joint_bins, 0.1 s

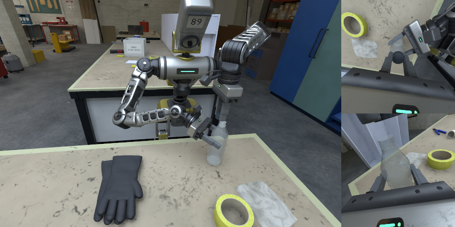R joints 42 26 -56 115 22 -42 -151, 496 53 118, 66 71 -26, 73 -68 0, 63. L joints 132 4 -128 68 -38 82 135, 492 31 231, 0 0 -100, -100 0 0, 28. Torso joints 420. Camera 953 -222 523, -85 14 -51, 14 99 3

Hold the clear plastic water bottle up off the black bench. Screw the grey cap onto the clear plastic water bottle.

128 128 128 128 128 128 128 134 128 128 128 129 128 127 129 43 128
